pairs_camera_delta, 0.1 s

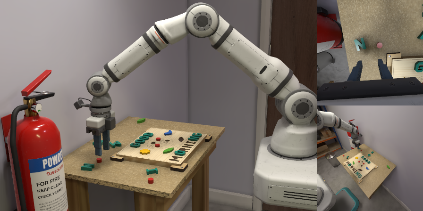R -186 145 1327, 0 95 30, 38 -28 88, 40. Base. Camera 579, -3 -96 -29

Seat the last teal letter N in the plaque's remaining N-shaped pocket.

position x=-40 y=+11 z=-4 rotation rx=-0.7 ry=-6.6 rz=-3.2 | base forward=+0 left=+0 turn_left=+0.0
